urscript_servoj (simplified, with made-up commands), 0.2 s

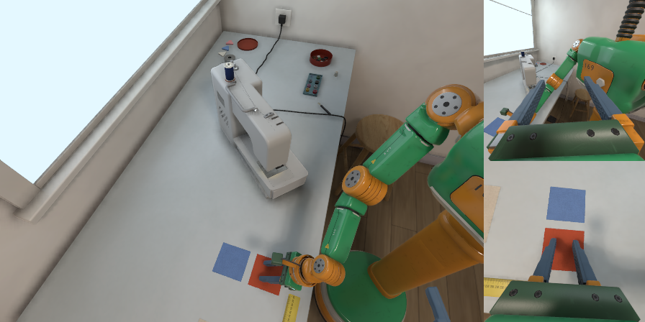R joints 35 3 -55 52 -6 -72 -86, 459 -148 20, 43 -38 -82, -68 -74 -1, 32. L joints 54 50 -38 93 -28 90 -56, 282 65 423, -44 -89 -9, -88 42 20, 80. Torso joints 845. Camera 558 3 810, -19 -55 -81, -92 40 -5
right: servoj([0.6090, 0.0446, -0.9573, 0.9068, -0.1123, -1.2614, -1.5097])
right: rq_move(152)
left: servoj([0.9370, 0.8684, -0.6661, 1.6244, -0.4974, 1.5728, -0.9818])
left: rq_move(0)
set_torso([0.845])

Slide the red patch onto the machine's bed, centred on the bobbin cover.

right: servoj([0.6174, 0.0244, -0.9602, 0.8482, -0.1150, -1.2271, -1.5030])
